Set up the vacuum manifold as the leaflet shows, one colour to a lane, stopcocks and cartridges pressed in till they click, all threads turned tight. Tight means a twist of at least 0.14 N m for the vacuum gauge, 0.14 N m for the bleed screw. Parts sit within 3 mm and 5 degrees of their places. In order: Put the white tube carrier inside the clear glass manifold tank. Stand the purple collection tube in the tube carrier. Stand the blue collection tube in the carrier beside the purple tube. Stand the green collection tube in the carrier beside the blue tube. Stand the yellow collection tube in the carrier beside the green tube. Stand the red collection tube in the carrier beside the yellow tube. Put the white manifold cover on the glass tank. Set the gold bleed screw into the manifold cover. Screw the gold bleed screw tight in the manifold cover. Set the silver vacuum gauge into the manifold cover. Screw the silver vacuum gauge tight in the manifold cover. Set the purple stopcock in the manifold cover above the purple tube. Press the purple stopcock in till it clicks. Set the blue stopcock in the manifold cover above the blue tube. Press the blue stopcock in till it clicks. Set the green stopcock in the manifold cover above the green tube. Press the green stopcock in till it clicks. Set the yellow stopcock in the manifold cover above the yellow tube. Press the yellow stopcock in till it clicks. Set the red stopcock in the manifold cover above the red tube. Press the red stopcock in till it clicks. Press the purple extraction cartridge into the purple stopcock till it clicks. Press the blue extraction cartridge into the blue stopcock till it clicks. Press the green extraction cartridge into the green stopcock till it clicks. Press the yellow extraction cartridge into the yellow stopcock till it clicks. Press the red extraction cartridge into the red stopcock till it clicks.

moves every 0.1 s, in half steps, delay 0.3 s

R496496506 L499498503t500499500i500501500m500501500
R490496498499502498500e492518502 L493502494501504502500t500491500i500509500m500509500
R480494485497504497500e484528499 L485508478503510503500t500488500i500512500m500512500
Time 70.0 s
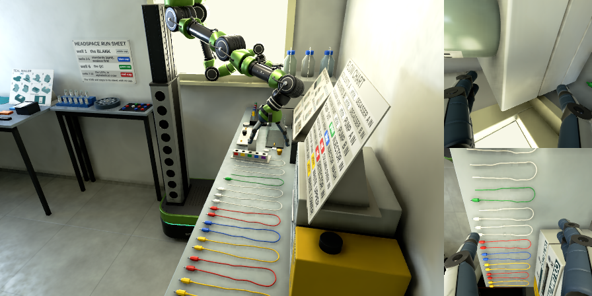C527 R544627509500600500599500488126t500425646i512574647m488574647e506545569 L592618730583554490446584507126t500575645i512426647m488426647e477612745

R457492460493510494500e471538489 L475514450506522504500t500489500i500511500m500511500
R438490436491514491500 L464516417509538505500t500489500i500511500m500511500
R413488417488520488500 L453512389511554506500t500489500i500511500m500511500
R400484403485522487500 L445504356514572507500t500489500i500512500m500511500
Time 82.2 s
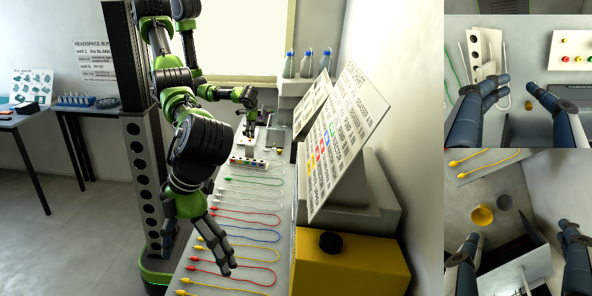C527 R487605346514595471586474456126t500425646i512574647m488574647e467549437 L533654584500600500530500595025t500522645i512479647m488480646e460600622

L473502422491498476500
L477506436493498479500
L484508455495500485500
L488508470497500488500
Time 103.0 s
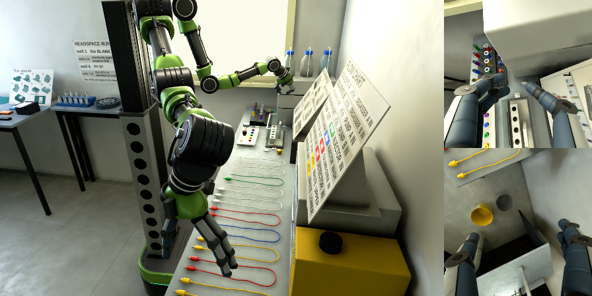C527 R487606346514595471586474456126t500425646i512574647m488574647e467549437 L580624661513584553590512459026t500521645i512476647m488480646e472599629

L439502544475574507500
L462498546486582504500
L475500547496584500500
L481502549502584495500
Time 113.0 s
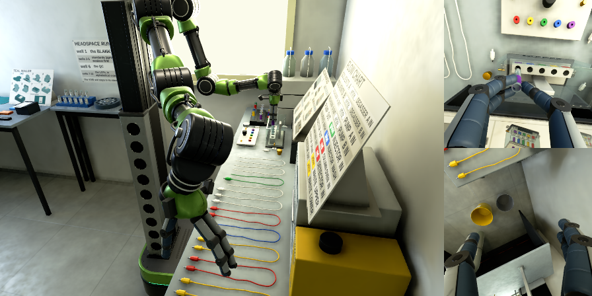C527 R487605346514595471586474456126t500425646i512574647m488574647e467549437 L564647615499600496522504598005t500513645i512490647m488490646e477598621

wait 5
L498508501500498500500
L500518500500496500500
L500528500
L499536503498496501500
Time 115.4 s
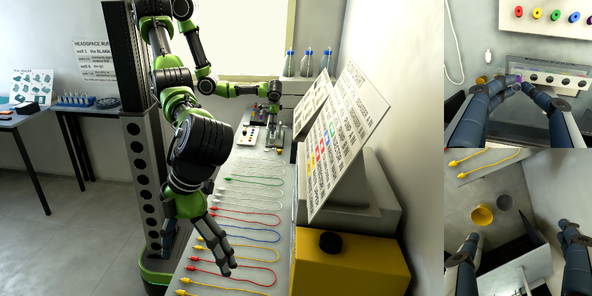C527 R487605346514595471586474456126t500425646i512574647m488574647e467549437 L564659615498600492519508598007t500513645i512489647m488488647e478598622

hold
Lt500499500m500499500
hold
Lm500498500
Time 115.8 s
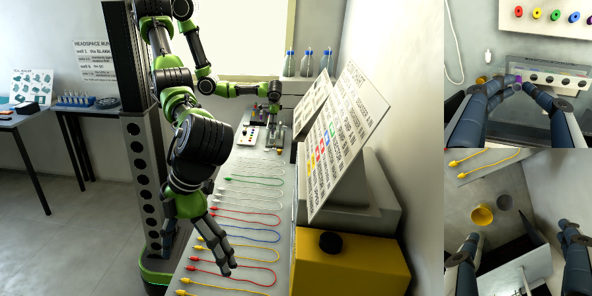C527 R487605346514595471586474456126t500425646i512574647m488574647e467549437 L564660615498600492519509598011t500515645i512488647m488487646e478598622

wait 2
L497486503t500506500i500491500m500491500
L497470508500498500500i500489499m500490500
L494442525500492500500i500489499m500489500
L487422548500484500500i500492500m500493501
L480416586500474500500i500499501m500500501
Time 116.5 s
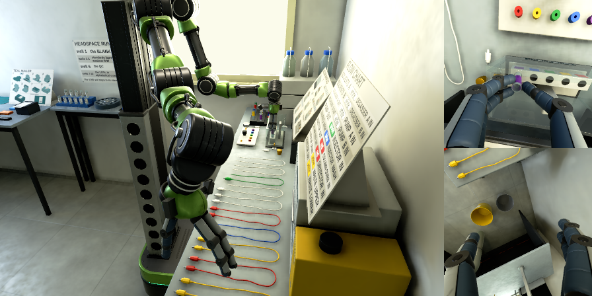C527 R487605346514595471586474456126t500425646i512574647m488574647e467549437 L564659615498600492519509598014t500517645i512485647m488485646e477598622

L472424621500464500500i500503501
L468446645500454500500m500503500
L463466658500450500500m500502500
L463484663500448500500
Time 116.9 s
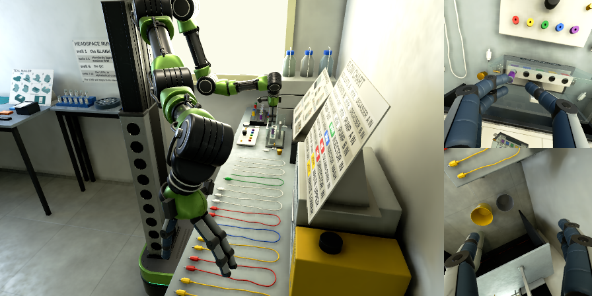C527 R487606346514595471586474456126t500425646i512574647m488574647e467549437 L563647623499600492510508599027t500521645i512477647m488477647e476598624

L462492665500448500500
L463498667501446502500
L463500667501446502500
L463504667503448501500
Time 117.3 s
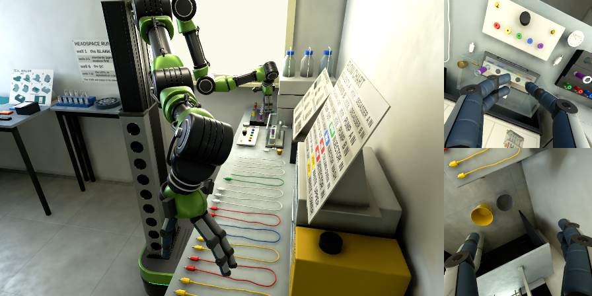C527 R487605346514595471586474456126t500425646i512574647m488574647e467549437 L557642648502600491484509598024t500521645i512480647m488480647e474599629

L464510664505448502500
L465524657509450505500
L470536644512454508500
L474548611512464508500
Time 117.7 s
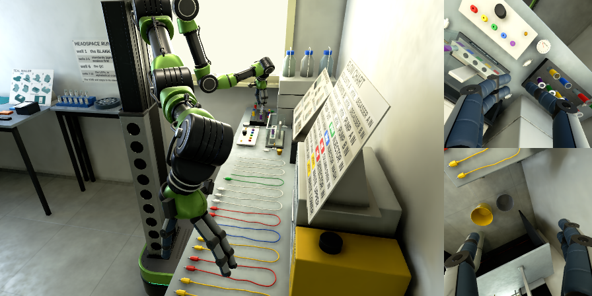C527 R487605346514595471586474456126t500425646i512574647m488574647e467549437 L551642674504600491456509589024t500521645i512480647m488480647e477598635

L482552576510476507500
L489544543507486506500
L495534522
L496522511
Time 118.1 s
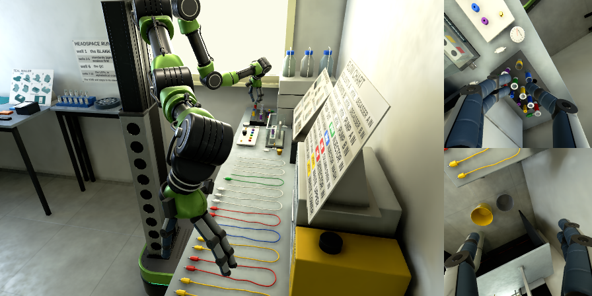C527 R487605346514595471586474456126t500425646i512574647m488574647e467548437 L546648695501600497435503576024t500521645i512480647m488480647e482595642

L498518505502500499500
hold
hold
hold
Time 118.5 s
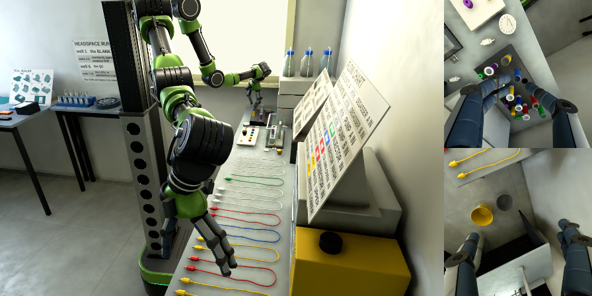C527 R487605346514595471586474456126t500425646i512574647m488574647e467548437 L545653699499600500432500573024t500521645i512480647m488480647e483595643

hold
hold
hold
hold
hold
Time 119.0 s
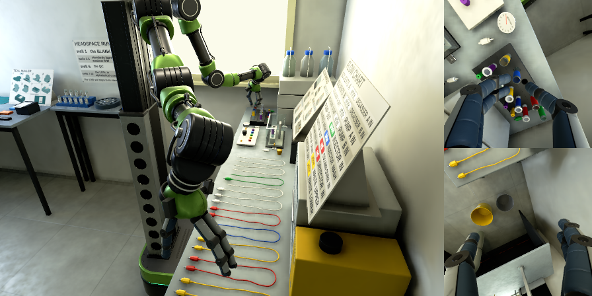C527 R487605346514595471586474456126t500425646i512574647m488574647e467548437 L545654699500600500432500574024t500521645i512480647m488480647e483595643

hold
L497514503
L497528503
L497540503
L499542503
L498532501
hold
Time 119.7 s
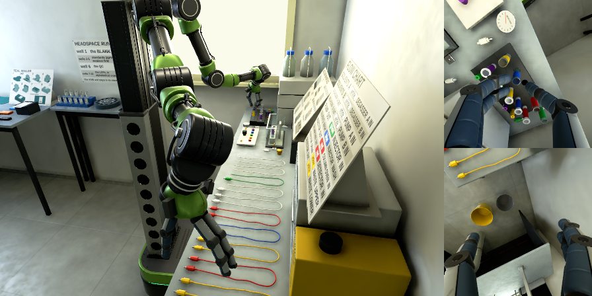C527 R487605346514595471586474456126t500425646i512574647m488574647e467548437 L545657699500600500432500574024t500521645i512480647m488480647e483595643

hold
hold
hold
L499500503t500497500i500505500m500504500
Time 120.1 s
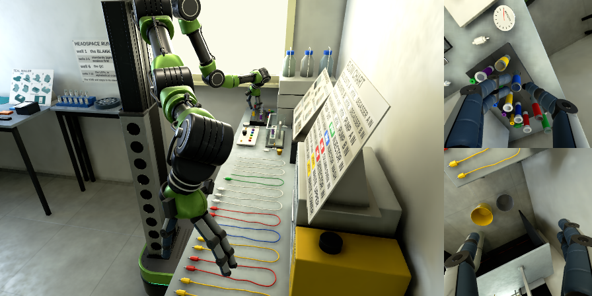C527 R487605346514595471586474456126t500425646i512574647m488574647e467548437 L545661699500600500432500574024t500521645i512480647m488480647e483595643

Lt500496500i500506500m500505500
Lt500496500m500505500
Lt500496501i500506500m500505500
Lt500496501i500506500m500505500
Lt500495500i500506500m500505500
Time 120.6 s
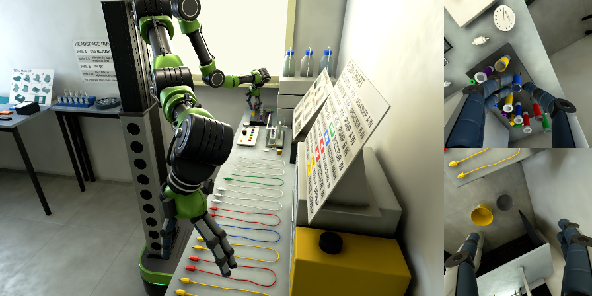C527 R487605346514595471586474456126t500425646i512574647m488574647e467548437 L545661699500600500432500574017t500518645i512484647m488483647e483595643

Lt500494500i500506500m500505500
Lt500499500i500502500m500506500
Lt500496499i500503499m500503499
Lt500493496i500505497m500504497
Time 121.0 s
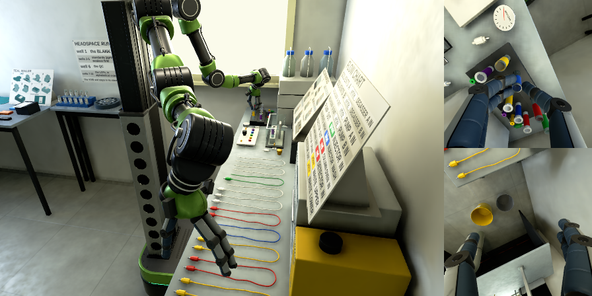C527 R487605346514595471586474456126t500425646i512574647m488574647e467548437 L545661699500600500432500574008t500514646i512490647m488488647e483595643

hold
Lt500492497i500506498m500505498
Lm500506498
hold
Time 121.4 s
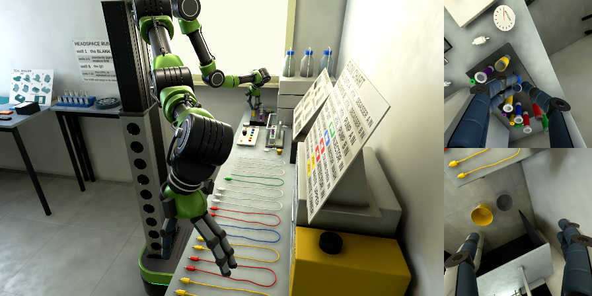C527 R487605346514595471586474456126t500425646i512574647m488574647e467548437 L545661699500600500432500574005t500512645i512491647m488489646e483595643

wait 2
L500484504
L500462504
L497432499
L495406489500502500500
L509388476501510497500
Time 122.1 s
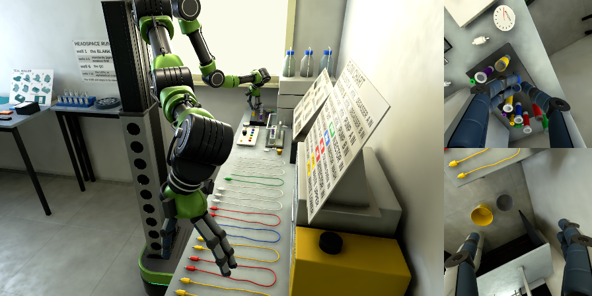C527 R487605346514595471586474456126t500425646i512574647m488574647e467548437 L545660699500600500432500574005t500512646i512491647m488489647e483595643

L524378462504518494500
L529392429503530497500
L524416394500540500500
L525444367497548503500
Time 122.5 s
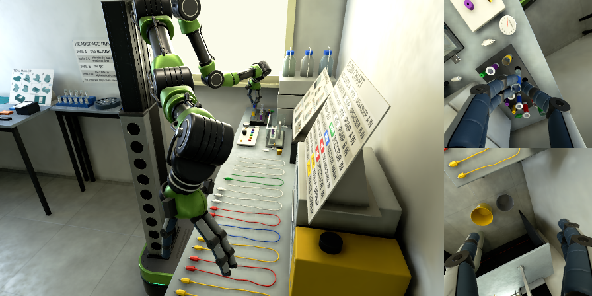C527 R487605346514595471586474456126t500425646i512574647m488574647e467548437 L546646697501600500434500575005t500512646i512491647m488489647e482596641

L528462355496554502500
L534476350495556503500
L535484347495556503500
L538486348495554503500
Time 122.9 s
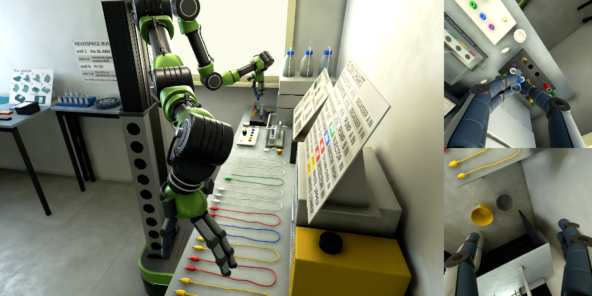C527 R487605346514595471586474456126t500425646i512574647m488574647e467548437 L550633684502600501449500586005t500512645i512491647m488489647e480597637

L538486348496554500500
L542490348496556500500
L541500351495556498500
L538522363495550498500
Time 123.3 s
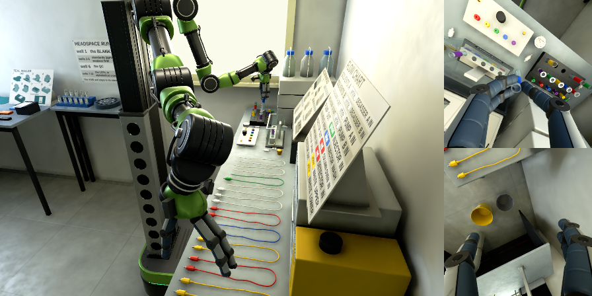C527 R487605346514595471586474456126t500425646i512574647m488574647e467549437 L557630656500600499480501598005t500512645i512491647m488489647e478598629

L531548382497542497500
L522572419497530499500
L512586455
L501580484
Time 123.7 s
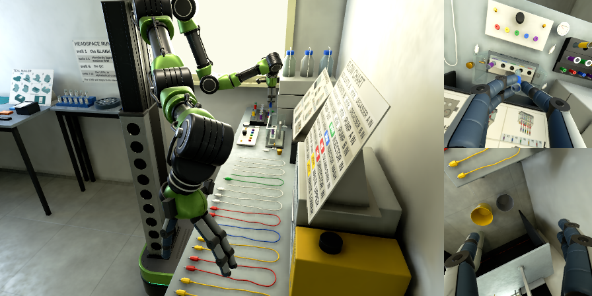C527 R487605346514595471586474456126t500425646i512574647m488574647e467549437 L564630633500600497510503599005t500512645i512491647m488489647e480597624

L497564497
L495544503
L495530503
L496518502
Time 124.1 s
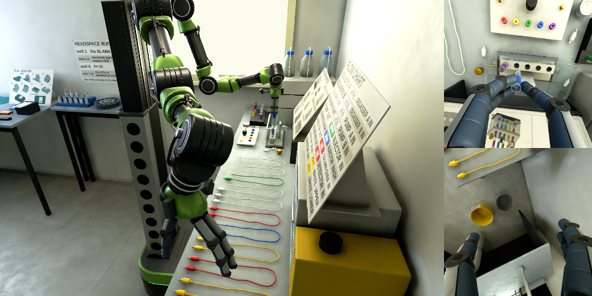C527 R487605346514595471586474456126t500425646i512574647m488574647e467549437 L567643624499600497520503598005t500512645i512491647m488489647e479598623

hold
hold
hold
hold
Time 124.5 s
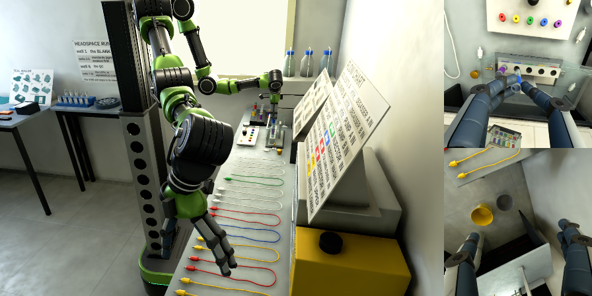C527 R487605346514595471586474456126t500425646i512574647m488574647e467549437 L566648624500600497520503598005t500512645i512491647m488489647e478598623

hold
hold
Lt500494498i500507497
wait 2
L496506500
L492514497500502500500
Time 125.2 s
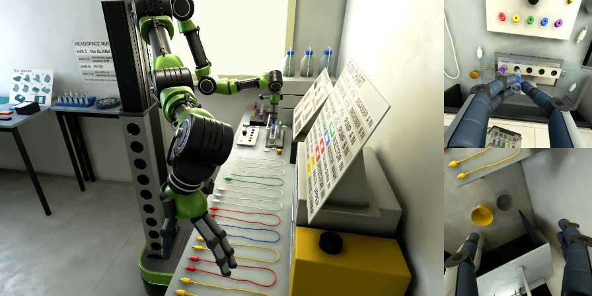C527 R487605346514595471586474456126t500425646i512574647m488574647e467549437 L566648624500600497520503598005t500512646i512491647m488489647e478598623

L491526495
L495534498
L498542501502500499500
L501546502504500500500
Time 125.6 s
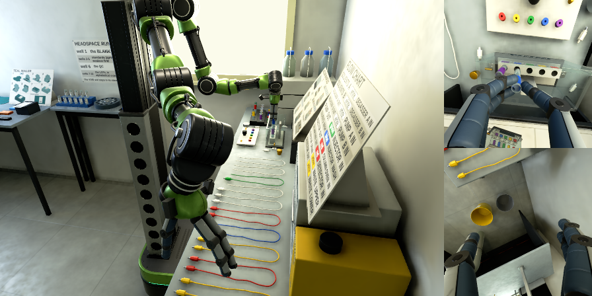C527 R487605346514595471586474456126t500425646i512574647m488574647e467549437 L566649624500600497520503598005t500512646i512492647m488489647e477598623

L501542502506500499500
L501532502
L500518500
L498508501
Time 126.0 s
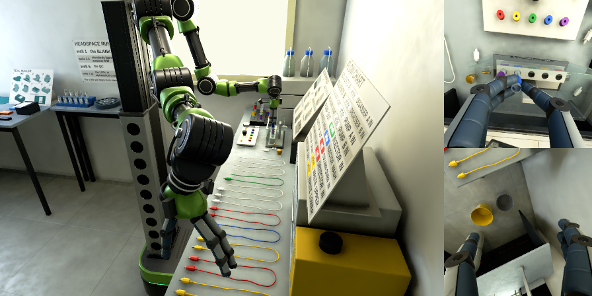C527 R487605346514595471586474456126t500425646i512574647m488574647e467549437 L566656624499600498521502598005t500512646i512492647m488489647e477598623

hold
hold
hold
hold
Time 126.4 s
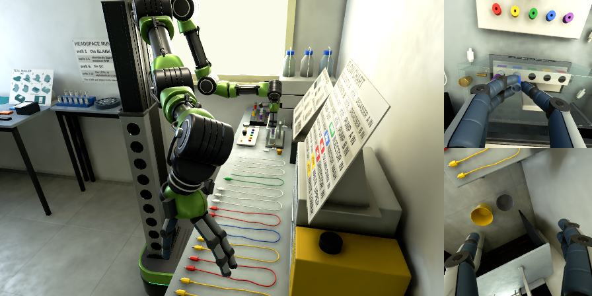C527 R487605346514595471586474456126t500425646i512574647m488574647e467549437 L566659624500600500521500598005t500512646i512492647m488489647e478598622

Lt500497499i500503499m500503499
Lt500499500i500501500m500501500
Lt500502500i500498500m500498500
Lt500503500i500497500m500497500
Lt500503500i500497500m500496500
L499500503
Li500497500m500499500
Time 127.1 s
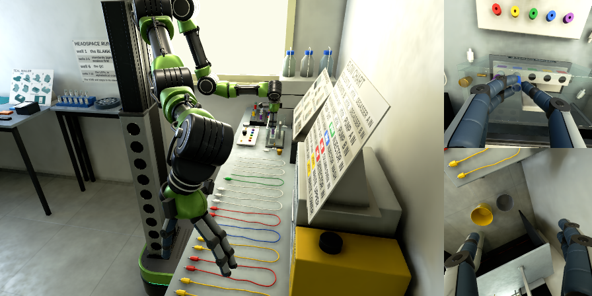C527 R487605346514595471586474456126t500425646i512574647m488574647e467549437 L566659624500600500521500598007t500514646i512491647m488488647e477598622

Li500497500
Lt500499499
Lm500501500
hold
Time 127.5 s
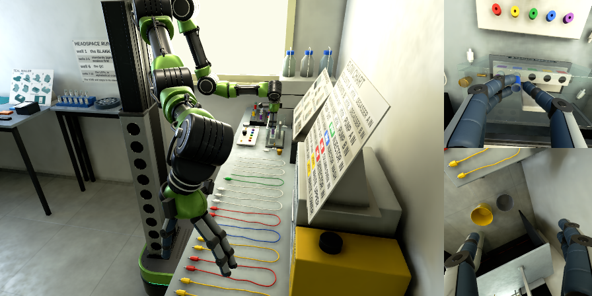C527 R487605346514595471586474456126t500425646i512574647m488574647e467549437 L566660624500600500521500598013t500516646i512488647m488485647e478598622

Li500500499
hold
hold
L500482504500498500500t500506500i500494500m500495500
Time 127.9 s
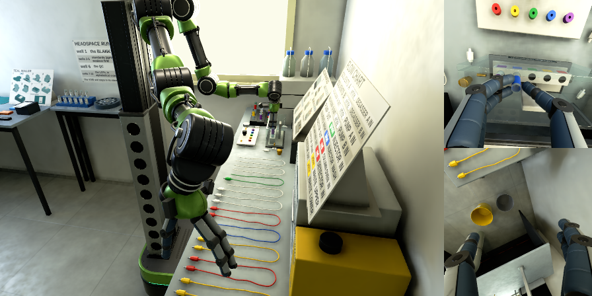C527 R487605346514595471586474456126t500425646i512574647m488574647e467549437 L566660624500600500521500598013t500515645i512486647m488485647e478598622

L501464511500496500500
L497444537500490500500m500495500
L494436569500482500500
L483446607498474501500
L476462634498468501500
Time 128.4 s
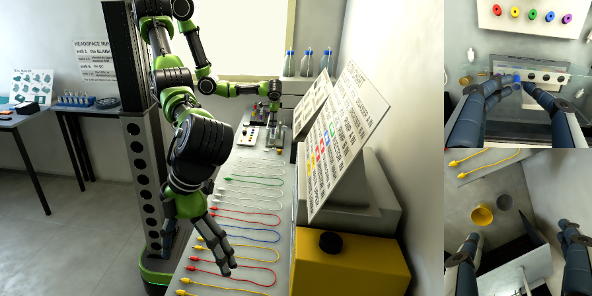C527 R487605346514595471586474456126t500425646i512574647m488574647e467549437 L566657624500600500520500598021t500520645i512482646m488482647e478598623

L474482653498462501500
L474492659499460498500
L475502661502460499500
L475506661502460499500
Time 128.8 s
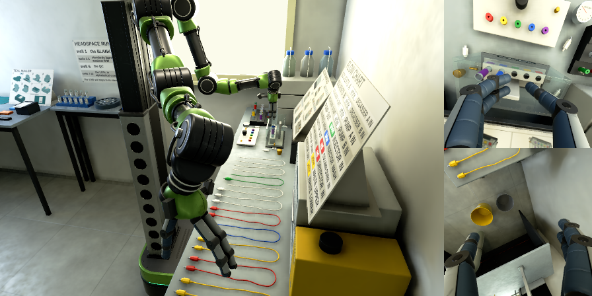C527 R487605346514595471586474456126t500425646i512574647m488574647e467549437 L564648640500600499506501600024t500521645i512480647m488480647e477598627

L475510661503460501500
L476508663503458501500
L478504662503458501500
L479498664503458501500
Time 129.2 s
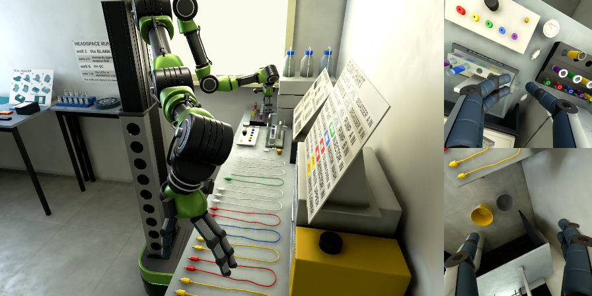C527 R487605346514595471586474456126t500425646i512574647m488574647e467549437 L560649665500600498484502599024t500521645i512480647m488480647e479597632

L478496662503458501500
L476494663501458502500
L476494663501458502500
L479494660501460502500
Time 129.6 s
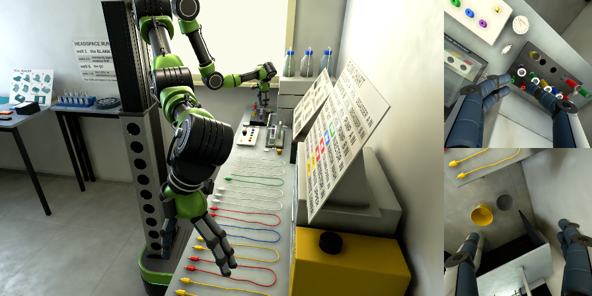C527 R487605346514595471586474456126t500425646i512574647m488574647e467549437 L556649691500600499461501592024t500521645i512480647m488480647e485594641

L480500643502464499500
L483510620504470498500
L486520584504480498500
L488526550502488499500
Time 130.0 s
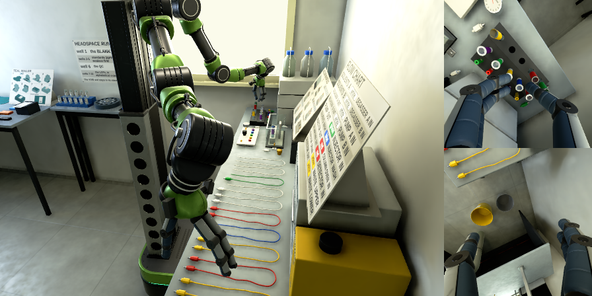C527 R487605346514595471586474456126t500425646i512574647m488574647e467548437 L553649716499600499441500581024t500521645i512480647m488480647e494587655

L493526523
L495522509
L497514503
hold
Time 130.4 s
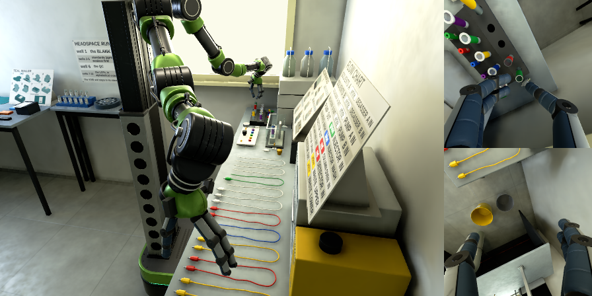C527 R487605346514595471586474456126t500425646i512574647m488574647e467548437 L551652730500600500433500574024t500521645i512480647m488480647e497583662

hold
hold
hold
hold
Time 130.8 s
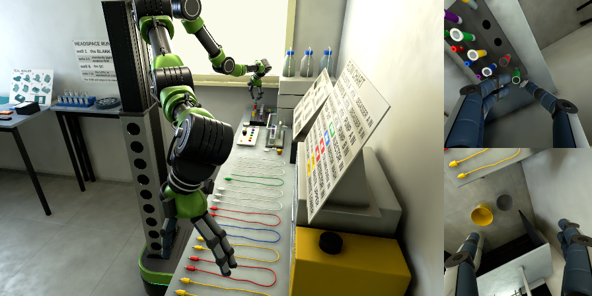C527 R487605346514595471586474456126t500425646i512574647m488574647e467548437 L550654730500600500432500574024t500521645i512480647m488480647e497582663

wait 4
L499514503
L501528502
L501540502
L501542502
L501530502
